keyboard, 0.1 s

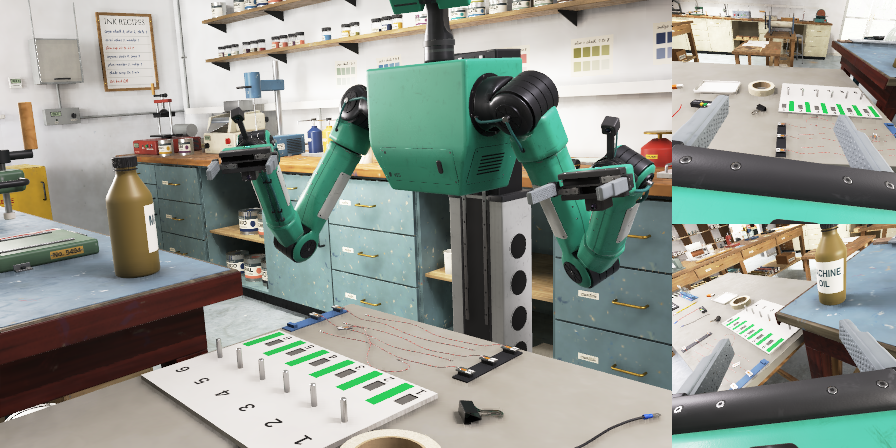R -204 134 1349, -5 17 -98, -100 4 6, 110. L 356 174 1048, -74 7 -67, -66 13 74, 110. Camera 393, -1 19 98, 100 6 0

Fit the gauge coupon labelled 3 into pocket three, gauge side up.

-
